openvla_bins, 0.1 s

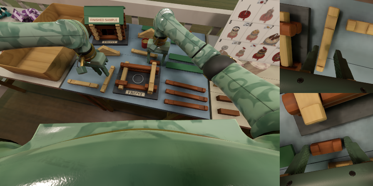R 91 -187 584, -4 56 82, -97 -22 10, 72. L -187 -102 499, 13 41 90, -96 -18 22, 33. Base. Camera 1325, 0 -39 -92

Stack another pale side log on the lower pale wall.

128 128 128 128 128 129 74 128 128 128 128 128 128 76 128 128 128
